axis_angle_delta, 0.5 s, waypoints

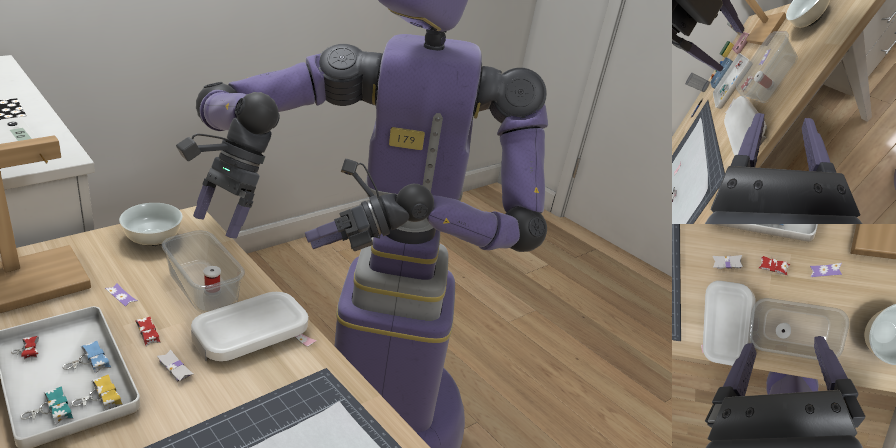R 422 -287 882, 41 -24 -88, -50 -87 0, 68. L 337 -144 824, 32 -87 -38, -73 3 -68, 44. Camera 1266 30 1413, -85 -13 -51, -19 98 7

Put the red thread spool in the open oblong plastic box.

right position: -3.7 1.2 4.2; rotation: -0.05 0.89 -0.45 0.2; gripper: 6.8
left position: 0.0 0.0 0.0
